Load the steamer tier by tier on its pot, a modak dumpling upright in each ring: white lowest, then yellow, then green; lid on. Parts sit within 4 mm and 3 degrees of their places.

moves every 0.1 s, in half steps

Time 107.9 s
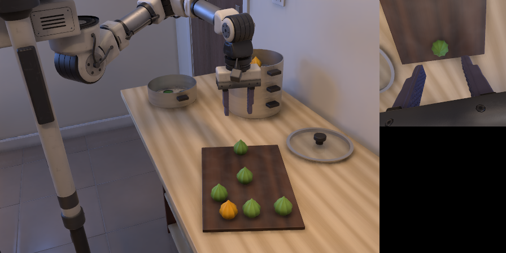C529 R527625486500600500401500490052e480561566

R481532391500462500500
R481532391500462500500e567506430
R479532392500462500500e566508425
R479534392498464501500e562508419
R481532391498464501500
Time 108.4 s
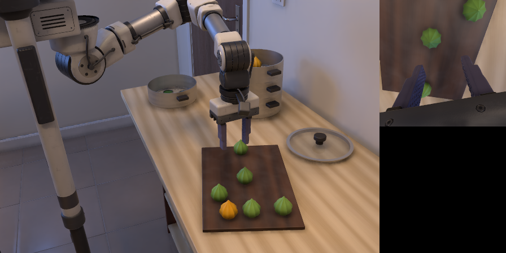C529 R522634458500600500409500459052e497562547

R481532391498462501500
R478532390500462500500
R479534392500462500500
R480534395499464498500
R484534415498470499500
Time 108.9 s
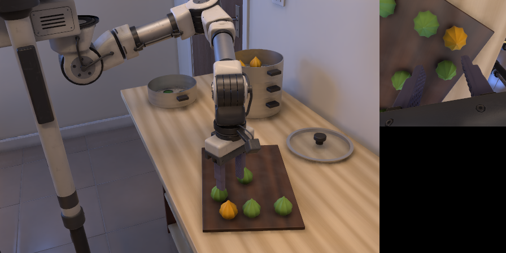C529 R516642432500600501426501432052e509564522

R489528441498478501500
R495516468
R499506488500496500500
hold
hold
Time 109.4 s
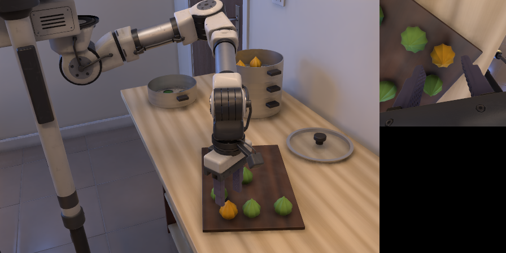C529 R515645426500600500432500427052e511566514

R499520502
R499542502
R497554503
R499548502
R499536502
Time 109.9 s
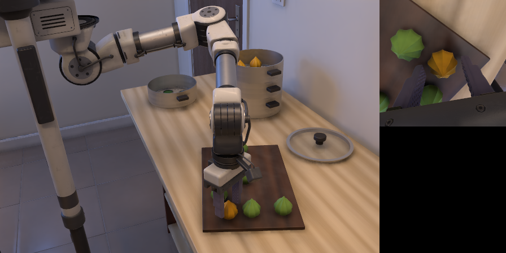C529 R515655426500600500432500427052e512571513

R501524502
R502512499
hold
R500500500
R500500500500500500478
hold
R500500500
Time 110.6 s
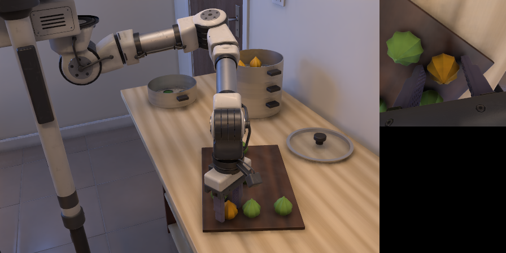C529 R515657426500600500432500427052e513572513

hold
hold
hold
hold
hold
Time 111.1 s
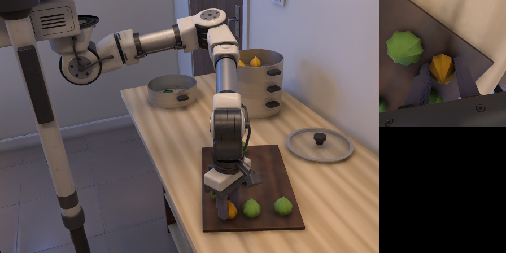C529 R515657426500600500432500427032e513572513

hold
R500474500
R501448504
R506422521500494500500
R515416544500488500500
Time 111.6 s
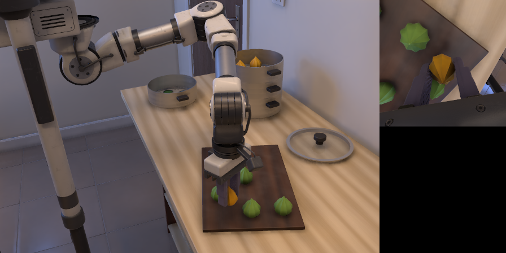C529 R516646429500600500433500425032e511568515

R526426574500484500500
R532444597500482500500
R536458610500480500500
R537462612500480500500
R539464612500482500500
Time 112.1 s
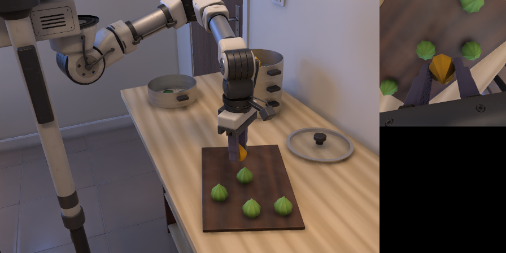C529 R524633454500600500446500416032e502559537

R539464612500482500500
R539464612502480499500
R537464612502480501500
R537464612501480502500
R537466612500482500500
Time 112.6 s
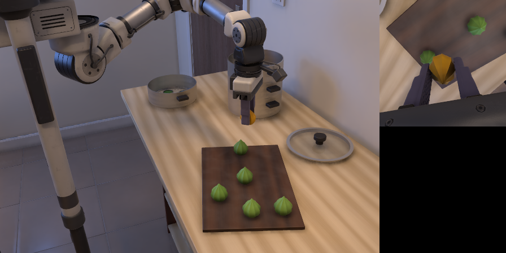C529 R533625479500600500459500409032e487555556

R539464612500482500500e446498551
R539464612502482499500
R539464612500480500500
R537464612502480499500e462522540
R537464612502480499500e470528534
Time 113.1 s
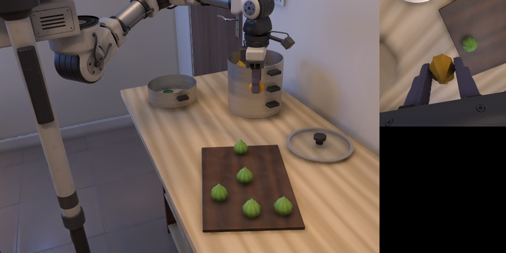C529 R543615510500600500477500403032e475555568

R539466612500482500500
R539464612500482500500
R537464612502480499500
R537472612502480499500
R539482614502480499500
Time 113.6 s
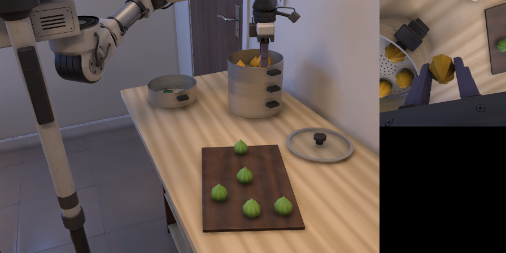C529 R553607538500600500493500400032e469557572

R540492615500482500500
R539496618502482499500
R539500618502480499500
R539502612502482499500
R531514591502484499500
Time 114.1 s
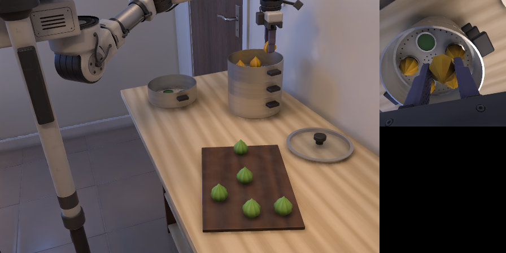C529 R561607564500600500508500400032e472559571

R523522564502488499500e516508491
R513518532
R505508511
hold
hold
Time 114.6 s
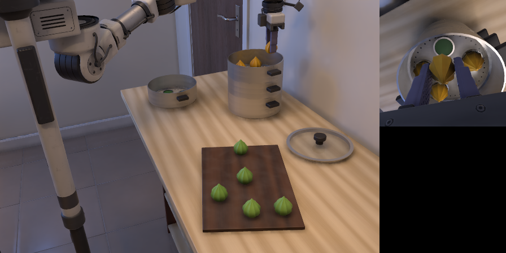C529 R564610573500600500514500401032e475561570

hold
R499526498
R499556496
R499576498
R501572498
R500556500
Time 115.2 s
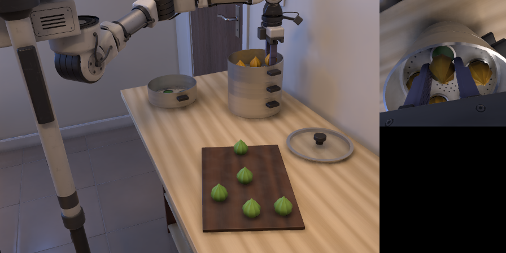C529 R564623572500600500514500401032e474566572

R499538498
R500520500
R500510500499500498520
R500504500
hold
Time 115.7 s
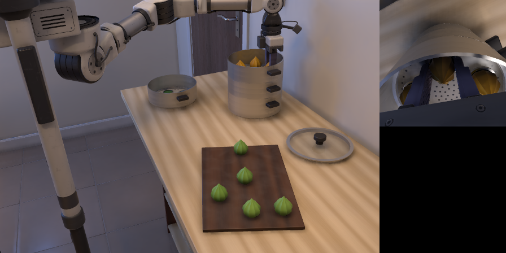C529 R564628572500600500513500401032e474569573

hold
hold
R500500500
hold
hold
R500476500
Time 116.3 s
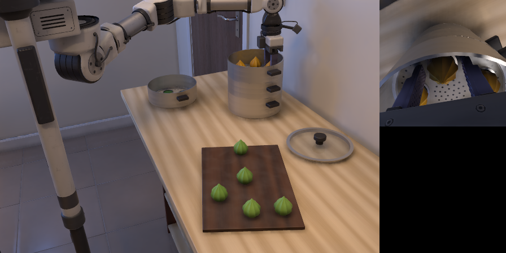C529 R564628572500600500513500401052e474569573

R500448500500500500484
R496418501500498500500
R486408502500494500500
R456426507500486500500
R424456512500480500500
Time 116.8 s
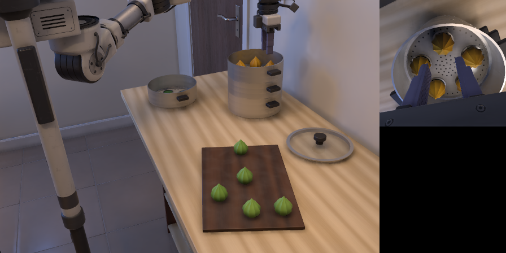C529 R559610573501600500520500402036e470560573

R397484518499474502500
R385496519499472502500
R380502518498472501500
R381502520498472501500
R381502520498472501500
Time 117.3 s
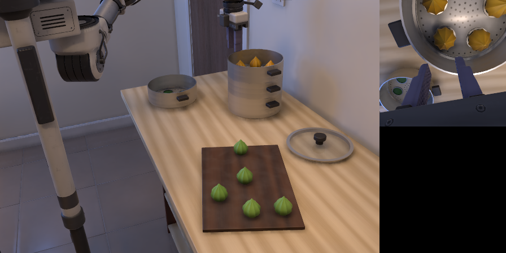C529 R530609577500600500542500409036e443555582

R382510518498472501500
R392534517500472500500
R404562515501472502500
R418586513499472502500
R426596511499472502500
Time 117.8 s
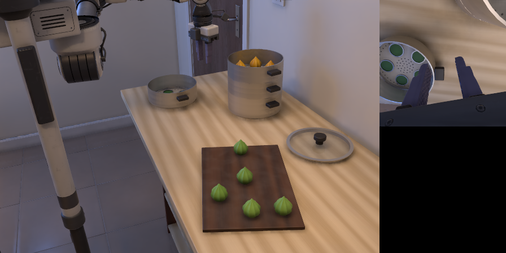C529 R506622581500600500563500422036e417556584

R432598511498472501500
R436596510500472500500
R450582508500478500500
R468564505500484500500
R486536502500492500500
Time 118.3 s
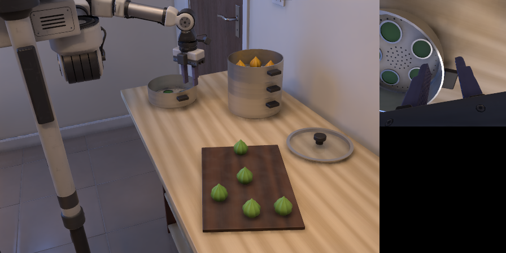C529 R494642583500600500576500436036e406564585

R494514502500496500500
hold
hold
hold
R502522499
R502542499
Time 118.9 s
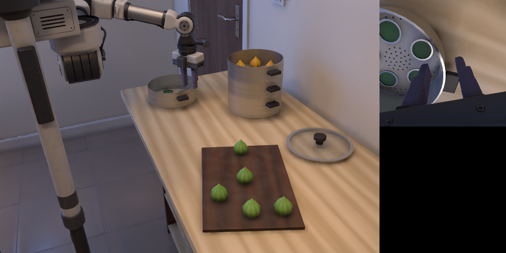C529 R494645583500600500577500436036e405565585

R502554499
R500550500500500500482
R500538500
R500524500
R500512500
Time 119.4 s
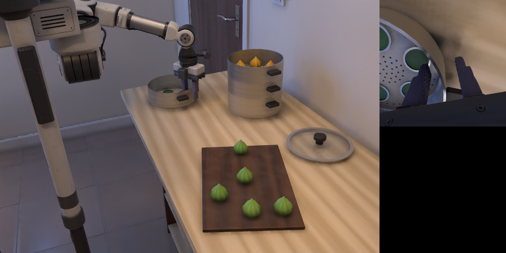C529 R494655583500600500577500436032e407570587

hold
hold
R500500500500500500482
hold
hold
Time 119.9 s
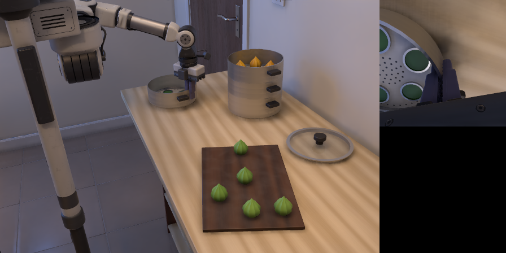C529 R494655583500600500577500436003e407571587

hold
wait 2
R502476499
R502448499500502500500
R507420502500514500500
R511408501502528501500
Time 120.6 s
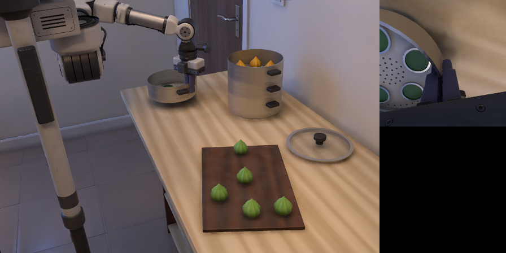C529 R494647583501600499575499433003e406567586

R517412501502536501500
R517422501502540501500
R519430501501542502500
R517430501501542502500
R518430499501540502500
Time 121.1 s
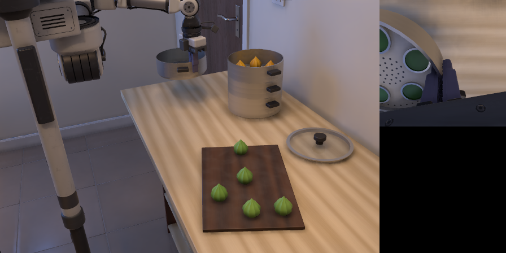C529 R499627583500600499547499412003e409559584

R517432501502540499500
R519432501502540499500
R517432501502540501500
R518432499502540501500
R517434501502542499500
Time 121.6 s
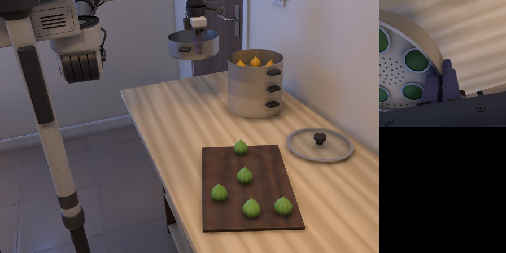C529 R503612584500600499517499402003e413555583

R517440501502542499500
R517450501502540499500
R519466501502540501500
R519480501502540499500
R519492501502540499500
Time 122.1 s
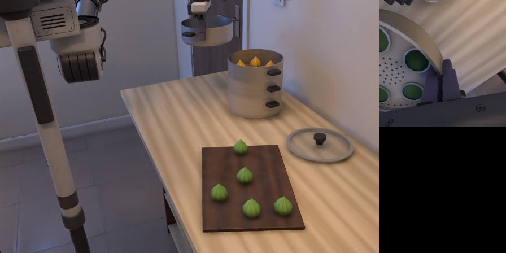C529 R508600584500600499477499403003e418553583

R517496501502540499500
R517498501504540499500
R517498501504540499500
R517498501504540499500
R519498501504540499500
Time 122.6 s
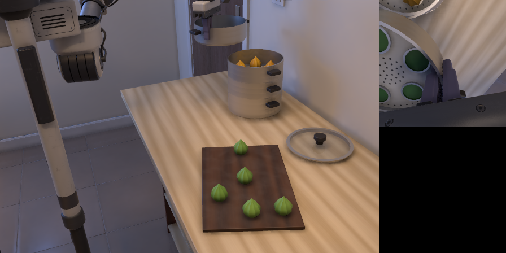C529 R512600584500600499445499417003e423556585

R519498501504540499500
R519496501502540499500
R517496501502540499500
R517498501501542498500
R517498501503542497500
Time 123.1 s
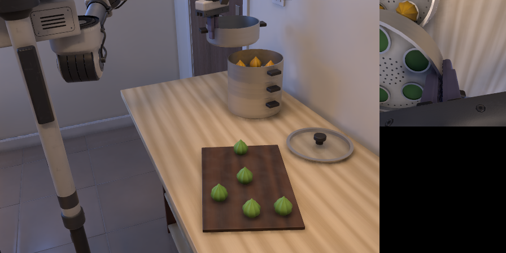C529 R516600584500600500419500442003e428558585

R517498501501540498500
R519498501502540499500
R519498501501540498500
R519498501501540498500
R517498501501540498500
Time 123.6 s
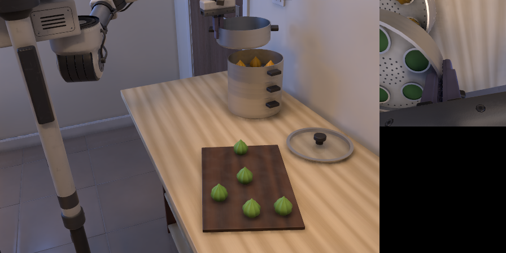C529 R521600584500600500403500474003e433561586

R517498501501540498500
R519498501501540498500
R518496499501542498500e517488495
R519496501501540498500e517480493
R517496501501540498500e515490496
